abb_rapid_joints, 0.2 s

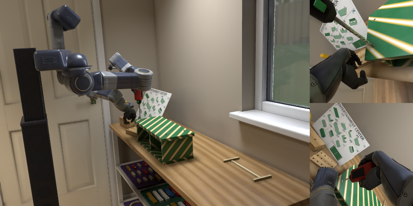R joints -10 87 -73 85 45 -92 60, 459 166 1082, 12 -3 -99, 90 43 10, 35, tips 0 21 122, 22 67 125, 6 75 126, -12 79 122, -27 68 109. L joints 49 62 -108 117 18 -105 96, 415 215 874, -4 18 -98, -86 -50 -6, 8, tips 18 -30 107, 18 -64 108, 6 -43 74, -10 -40 66, -22 -39 59. Torso joints 590. Base. Camera -62 -1394 1330, 37 91 -20, 92 -39 -6
T_ROB_R: MoveAbsJ [-10.2,87.2,-72.5,85.4,44.7,-92.2,60.3], vmax, fine, tool0;
T_ROB_R: g_MoveTo 35.4;
T_ROB_R: Set_thumb [-0.3,21.0,122.5];
T_ROB_R: Set_index [22.2,67.4,125.0];
T_ROB_R: Set_middle [6.0,75.3,126.5];
T_ROB_R: Set_ring [-11.9,79.4,122.0];
T_ROB_R: Set_little [-27.5,67.7,109.4];
T_ROB_L: MoveAbsJ [48.8,61.9,-108.2,116.5,18.4,-104.8,95.6], vmax, fine, tool0;
T_ROB_L: g_MoveTo 8.4;
T_ROB_L: Set_thumb [17.8,-30.1,106.8];
T_ROB_L: Set_index [17.7,-63.6,108.0];
T_ROB_L: Set_middle [6.4,-43.4,74.2];
T_ROB_L: Set_ring [-9.9,-40.4,66.0];
T_ROB_L: Set_little [-21.7,-39.2,59.3];
Set_torso [589.5];
Set_base [0.0,0.0,0.0];

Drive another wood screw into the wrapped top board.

T_ROB_R: g_MoveTo 20.2;
T_ROB_R: Set_thumb [4.9,43.9,117.5];
T_ROB_R: Set_index [21.2,58.9,123.0];
T_ROB_R: Set_middle [5.9,65.3,123.5];
T_ROB_R: Set_ring [-11.6,76.4,121.7];
T_ROB_R: Set_little [-27.3,68.4,109.4];
T_ROB_L: g_MoveTo 8.2;
T_ROB_L: Set_thumb [17.5,-29.7,106.8];
T_ROB_L: Set_index [17.7,-63.2,107.9];
T_ROB_L: Set_middle [6.4,-44.2,73.6];
T_ROB_L: Set_ring [-9.9,-40.2,65.4];
T_ROB_L: Set_little [-21.4,-39.0,58.7];
